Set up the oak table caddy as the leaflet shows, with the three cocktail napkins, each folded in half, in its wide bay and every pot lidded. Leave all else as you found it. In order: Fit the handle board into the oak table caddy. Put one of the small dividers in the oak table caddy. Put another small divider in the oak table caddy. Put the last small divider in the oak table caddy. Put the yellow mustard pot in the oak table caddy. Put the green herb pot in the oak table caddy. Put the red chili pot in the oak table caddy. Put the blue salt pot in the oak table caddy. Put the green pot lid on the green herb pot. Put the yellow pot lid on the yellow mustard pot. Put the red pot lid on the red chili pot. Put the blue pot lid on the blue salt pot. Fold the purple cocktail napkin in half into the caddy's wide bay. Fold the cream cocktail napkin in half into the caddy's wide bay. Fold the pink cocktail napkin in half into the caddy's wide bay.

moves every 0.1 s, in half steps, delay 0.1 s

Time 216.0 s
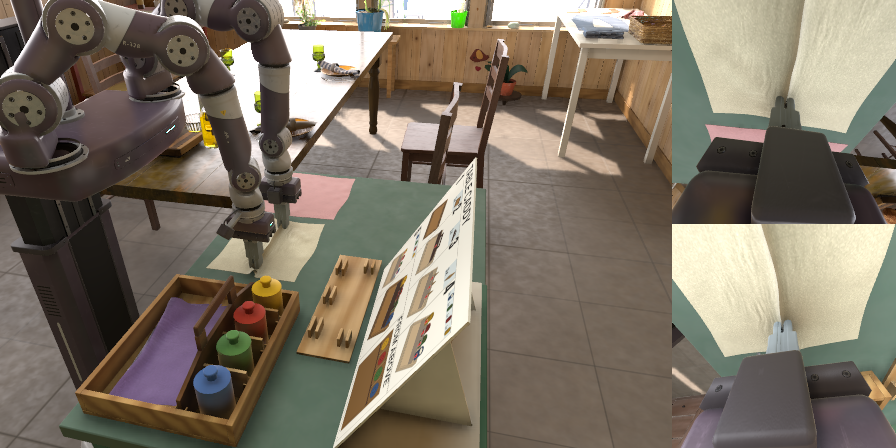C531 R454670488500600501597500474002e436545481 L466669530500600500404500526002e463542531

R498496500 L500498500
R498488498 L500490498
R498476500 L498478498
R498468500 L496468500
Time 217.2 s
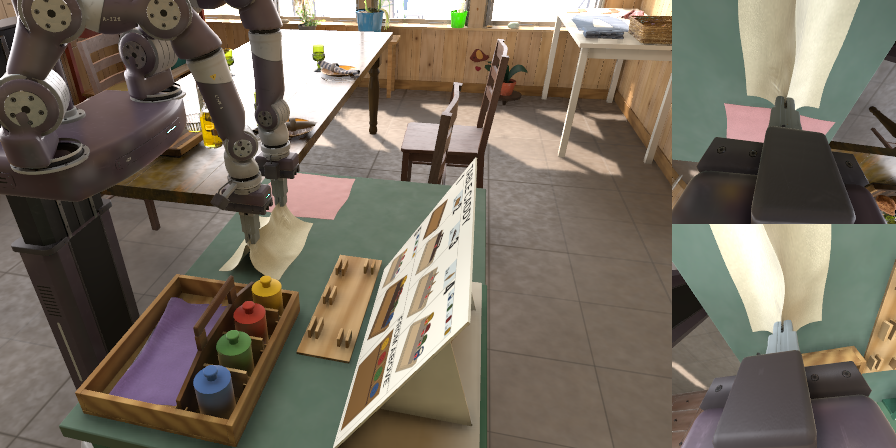C531 R454652488500600500597500474002e430530480 L466651530500600500404500526002e457526533

R496460496 L496458496
R496460496 L494458494
R493458492 L491460493
R491458491 L491460491
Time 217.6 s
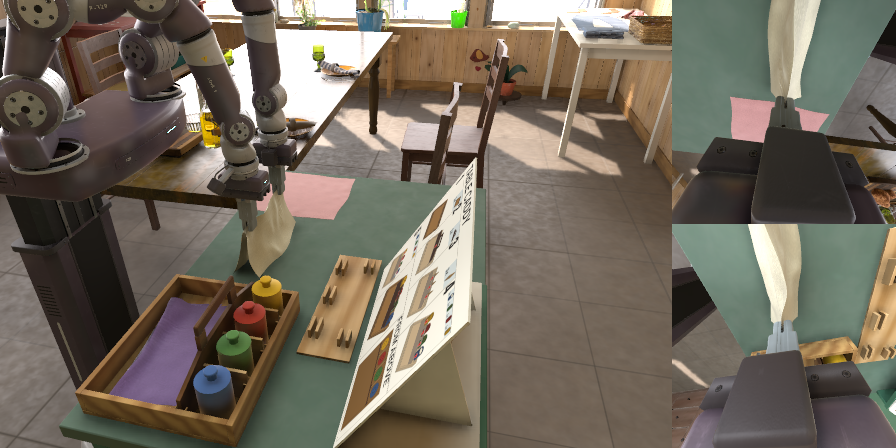C531 R454643487500600500597500474002e427522478 L465643529500600500404500526002e453518533

R489460489 L491462487
R489462487 L491462485
R489464487 L489462487
R491464487 L489462487
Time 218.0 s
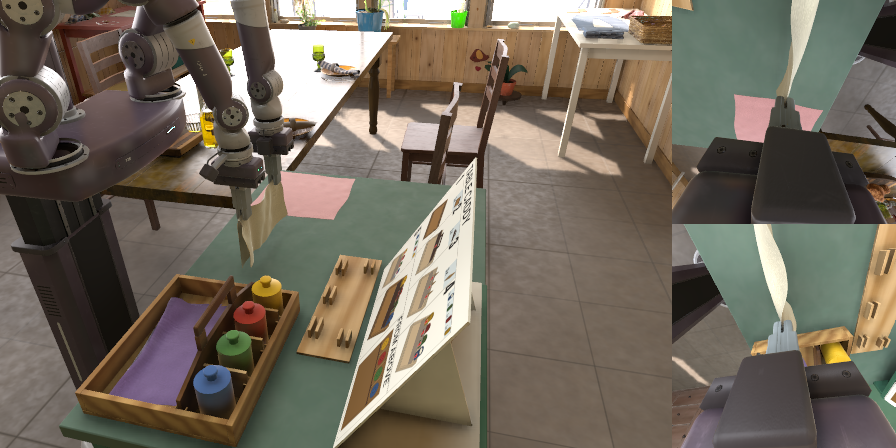C531 R452635484500600500597500474002e422515476 L464635526500600500404500526002e448511533

R491464487 L489466487
R491468489 L491470489
R491476491 L491476491
R494484494 L495482492
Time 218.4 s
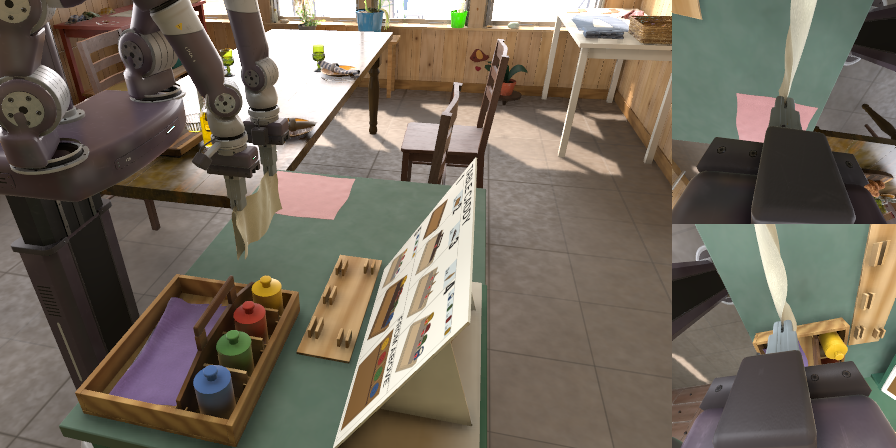C531 R450628482500600500597500474002e417510473 L462628524500600500404500526002e442505533

R496490496 L498490496
hold
L496498500
L496498500
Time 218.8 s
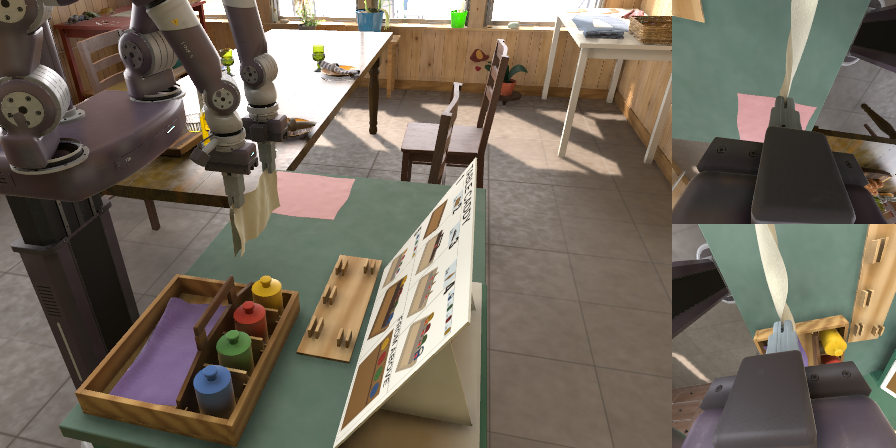C531 R450626481500600500597500474002e416508472 L462626523500600500404500526002e440503533

R498498500
hold
hold
hold
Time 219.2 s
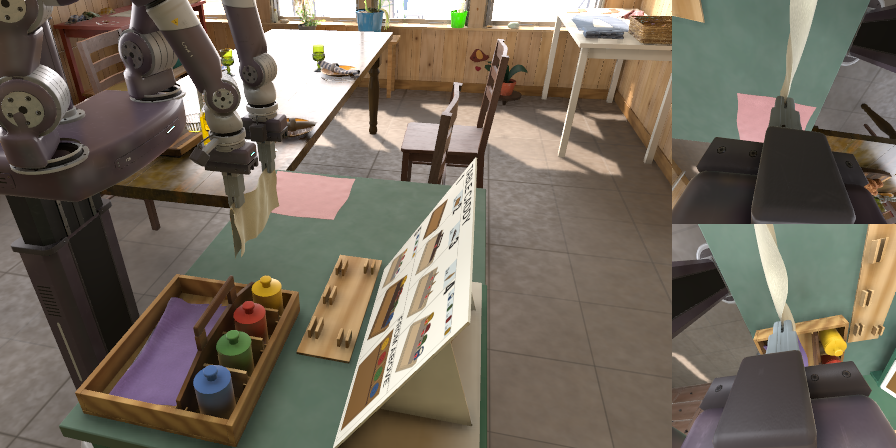C531 R450626481500600500597500474002e416508472 L461626523500600500404500526002e440503533

hold
hold
hold
R498498498 L498498498
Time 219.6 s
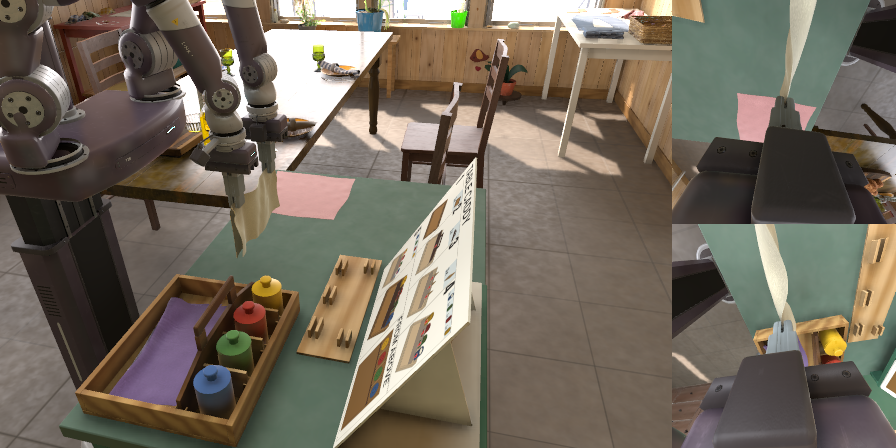C531 R450626481500600500597500474002e416508472 L461626523500600500404500526002e440503533

R496498496 L498498496
R493494488 L493494488
R490492479 L490492479
R485490465 L485488465
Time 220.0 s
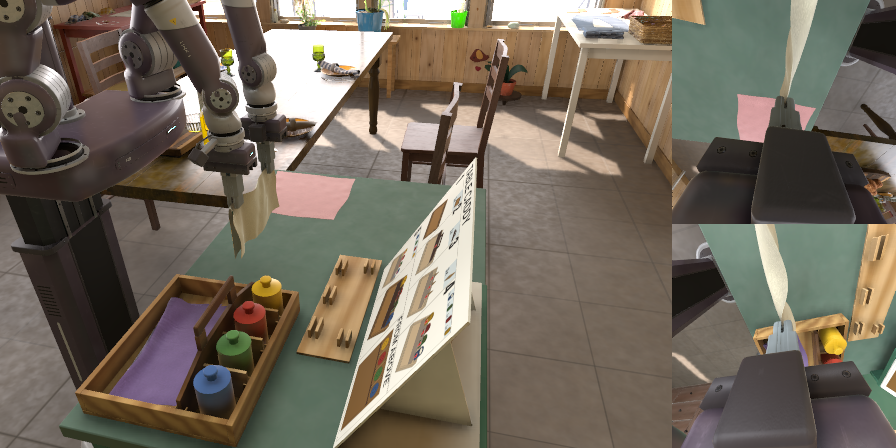C531 R450626480500600500597500474002e415508471 L461626522500600500404500526002e439503532

R482488453 L482486451
R479486441 L479486439
R479488433498498500500 L477490434
R479494431 L477492432498498500500
